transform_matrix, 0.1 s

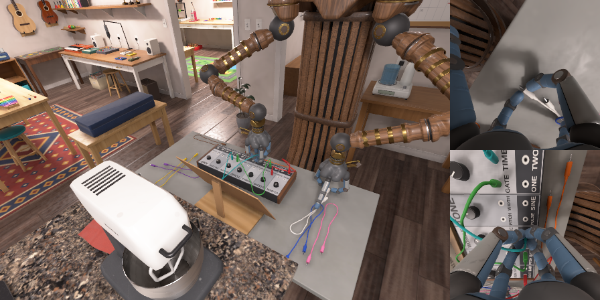R 481 -159 82, -1 0 -100, -70 71 1, 4, tips 0 -10 177, 11 0 178, 1 14 178, -12 0 178. L 438 210 4, 0 0 -100, 9 100 0, 15, tips 0 17 163, 146 0 158, 0 -17 163, -146 0 157. Base. Camera 1343 325 879, -62 -51 -59, -58 81 -9
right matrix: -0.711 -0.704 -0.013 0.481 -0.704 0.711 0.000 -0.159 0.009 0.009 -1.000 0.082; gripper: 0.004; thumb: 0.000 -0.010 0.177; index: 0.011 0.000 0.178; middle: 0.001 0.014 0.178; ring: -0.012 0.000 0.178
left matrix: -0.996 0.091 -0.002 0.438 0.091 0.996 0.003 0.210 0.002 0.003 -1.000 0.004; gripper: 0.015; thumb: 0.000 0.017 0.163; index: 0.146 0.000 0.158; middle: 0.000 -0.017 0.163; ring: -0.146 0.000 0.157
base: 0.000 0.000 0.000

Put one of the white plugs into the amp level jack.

right matrix: -0.710 -0.704 -0.013 0.481 -0.704 0.710 0.002 -0.158 0.008 0.010 -1.000 0.081; gripper: 0.000; thumb: 0.000 0.025 0.149; index: -0.037 0.000 0.130; middle: 0.000 -0.035 0.131; ring: 0.038 0.000 0.130
left matrix: -0.996 0.091 -0.002 0.438 0.091 0.996 0.003 0.210 0.003 0.003 -1.000 0.004; gripper: 0.006; thumb: 0.000 0.012 0.163; index: 0.146 0.000 0.157; middle: 0.000 -0.012 0.163; ring: -0.146 0.000 0.158
